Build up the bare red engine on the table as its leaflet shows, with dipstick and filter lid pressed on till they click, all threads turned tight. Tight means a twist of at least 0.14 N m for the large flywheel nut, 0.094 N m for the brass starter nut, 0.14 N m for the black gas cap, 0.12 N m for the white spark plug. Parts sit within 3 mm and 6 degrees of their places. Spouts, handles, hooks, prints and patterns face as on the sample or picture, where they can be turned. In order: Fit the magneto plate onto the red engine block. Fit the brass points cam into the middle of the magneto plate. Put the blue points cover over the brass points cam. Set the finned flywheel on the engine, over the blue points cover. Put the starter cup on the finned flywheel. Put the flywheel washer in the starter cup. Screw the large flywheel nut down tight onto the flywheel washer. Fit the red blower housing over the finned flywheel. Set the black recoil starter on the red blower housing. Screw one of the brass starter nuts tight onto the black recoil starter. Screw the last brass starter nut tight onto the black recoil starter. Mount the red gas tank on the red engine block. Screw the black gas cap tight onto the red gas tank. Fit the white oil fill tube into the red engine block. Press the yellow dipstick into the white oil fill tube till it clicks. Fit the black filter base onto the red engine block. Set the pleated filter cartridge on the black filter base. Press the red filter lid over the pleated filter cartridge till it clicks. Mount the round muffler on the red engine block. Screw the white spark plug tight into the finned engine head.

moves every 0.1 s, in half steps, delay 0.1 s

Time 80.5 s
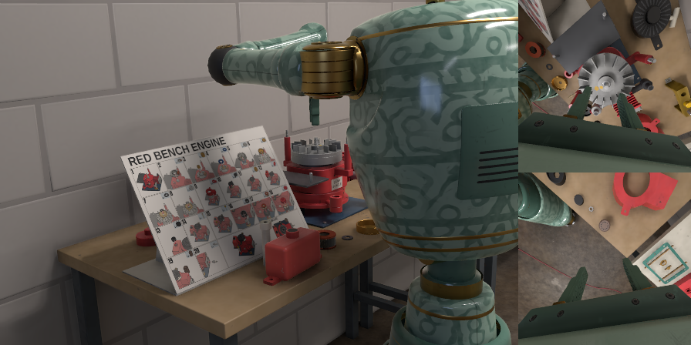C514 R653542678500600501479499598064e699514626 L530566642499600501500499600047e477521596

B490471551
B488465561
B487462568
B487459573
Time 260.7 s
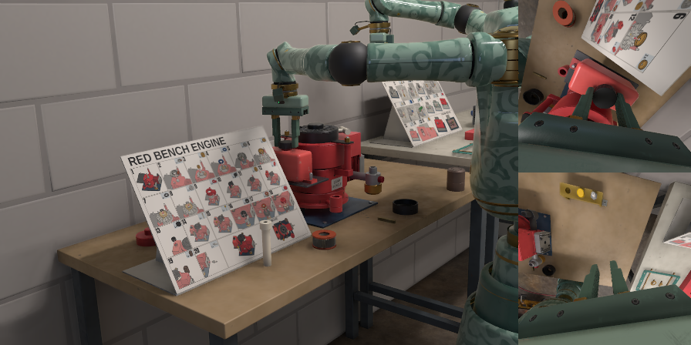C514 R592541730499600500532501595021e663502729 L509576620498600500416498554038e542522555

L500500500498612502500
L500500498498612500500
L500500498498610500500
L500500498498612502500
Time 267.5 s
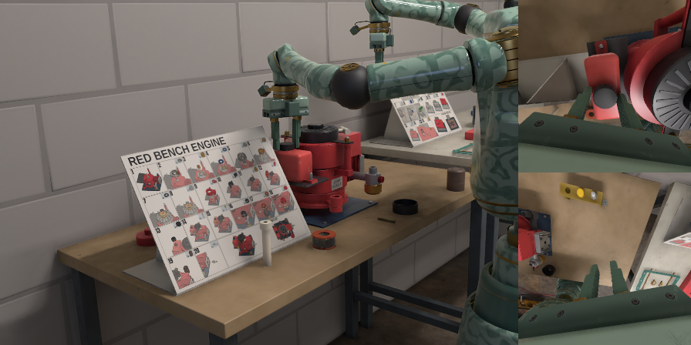C514 R592541729499600500532501595021e663502729 L509577620497600499585503553046e543533557

L502498500502396500500
L502498500502396500500
L500500498502396500500
L500498498502396500500
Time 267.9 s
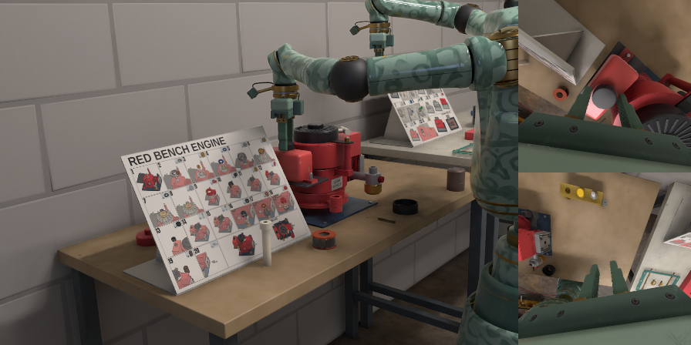C514 R592541730499600500532501595021e663502729 L509577620497600499522502597046e543529556

L500498498504396501500
L500498500504396501500
L502500500502396500500
L502498500502396500500e500474502
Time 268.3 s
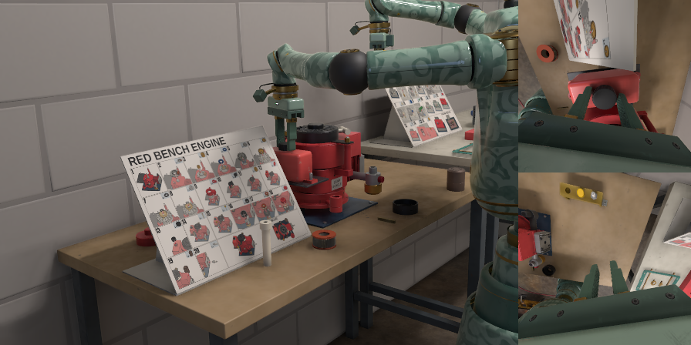C514 R592541729499600500532501595021e663502729 L509577620497600500447499585046e542525555

L502498500502396500500
L500498498502396500500
L500500498502404500500
L500500500502440500500
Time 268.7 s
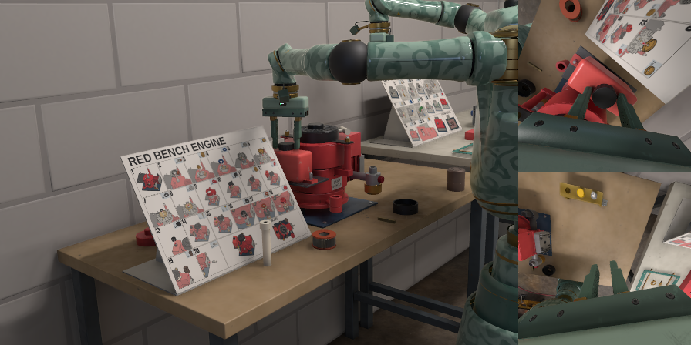C514 R592541729499600500532501595021e663502729 L509577620497600499403497523046e542520556

L502498500502478500500
L502498498500496500500
hold
L500500500500502500460
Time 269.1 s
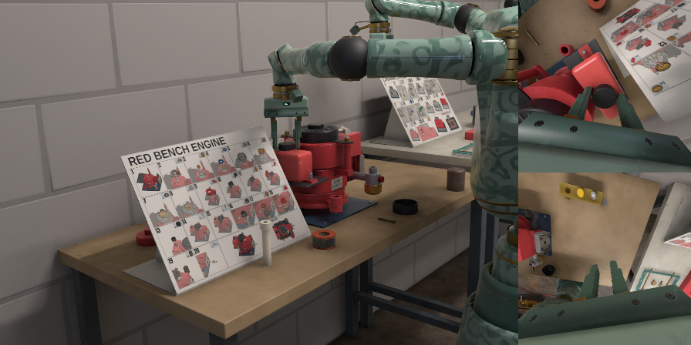C514 R592541729499600500532501595021e663502729 L509577620497600499400497495046e542519556

L500500500500502500460
L502498500500510500460
L502498498500544500490
L500498498498580500490
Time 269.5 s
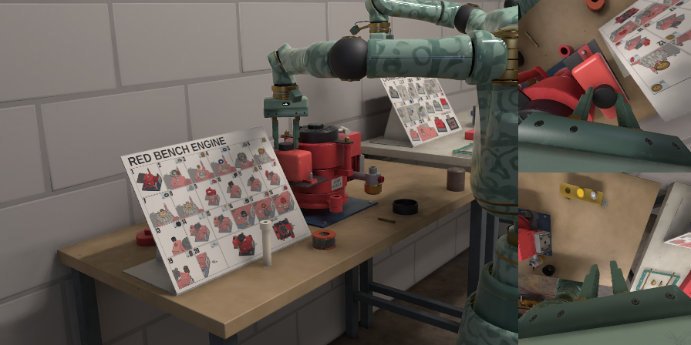C514 R592541730499600500532501595021e663502729 L509577620497600499400497498039e542519556

L500500498496600499490
L502500500496604499500
L502500498496604499500e500514502
L500500498496604499500
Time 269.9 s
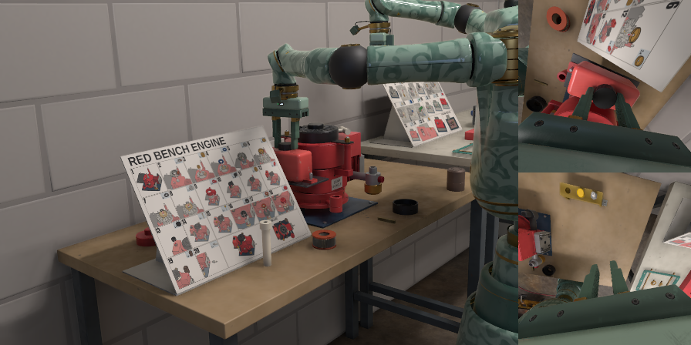C514 R592541730499600500532501595021e663502729 L509577621497600499421498562039e542524556

L500500498496604499500
L500498498500482500500
L502498500
hold
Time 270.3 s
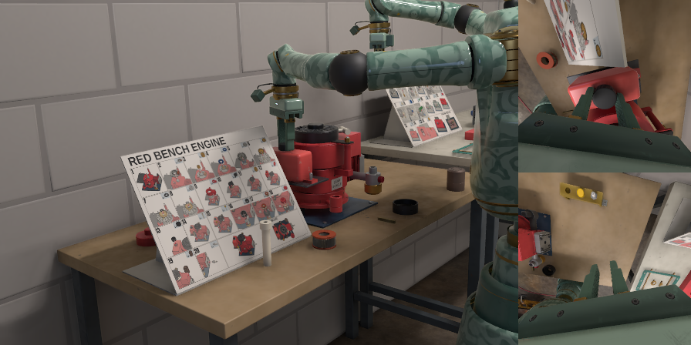C514 R592541729499600500532501595021e663502729 L509577620497600499454499589039e542526555

hold
L502498500502500500500
L502498500502502500500
L502498500502516500500
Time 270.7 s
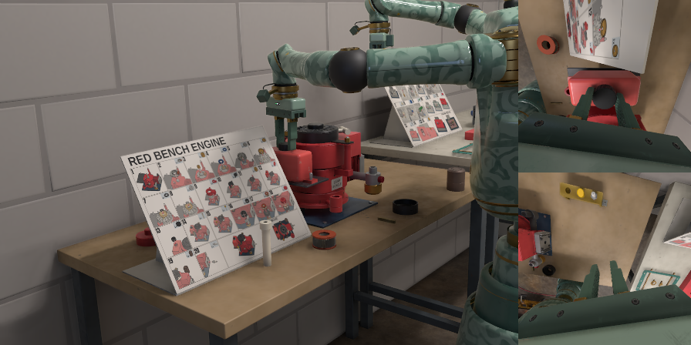C514 R592541729499600500532501595021e663502729 L509577620497600499444499583039e542525556

L500498500500532500500
L502498500500540500500
L502498500500538500500
L502498500500524500500
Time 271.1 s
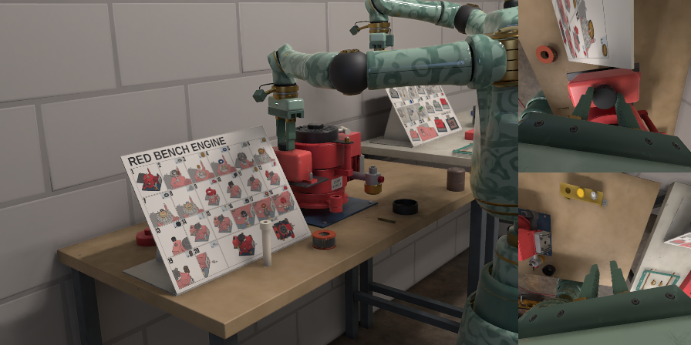C514 R592541729499600500532501595021e663502729 L509577620497600499461499592039e542526556

hold
hold
hold
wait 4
L502496500500510498500
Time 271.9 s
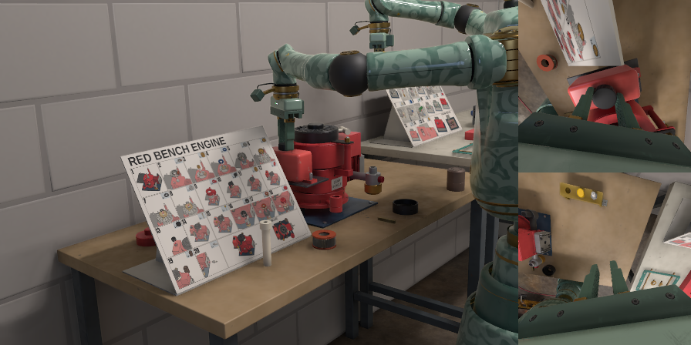C514 R592541729499600500532501595021e663502729 L509577621496600499470499595039e542527556

L502496500500516498500
L502496500500516500500
hold
hold
